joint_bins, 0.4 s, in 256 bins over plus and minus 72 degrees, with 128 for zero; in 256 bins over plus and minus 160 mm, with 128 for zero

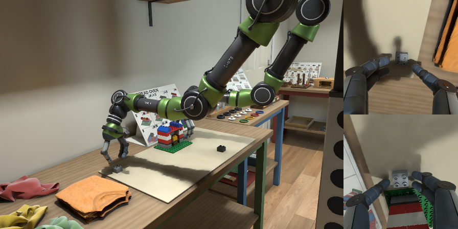R joints -15 21 73 -13 -56 -159, 644 -95 837, -2 0 -100, -100 5 2, 43, tips 0 -30 146, 12 30 147, -12 30 147. L joints 8 31 63 -38 -88 -98, 644 370 871, 0 -3 -100, -2 100 -3, 43, tips 0 31 145, 12 -30 146, -12 -29 146. Torso joints 676. Base. Camera -192 996 1317, 62 -74 -26, -77 -63 -4

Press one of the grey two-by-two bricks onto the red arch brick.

128 128 128 128 128 128 86 128 128 128 128 128 128 128 128 128 128 128 128 128 128 128 87 128 128 128 128 128 128 128 128 128 128 128 128 128
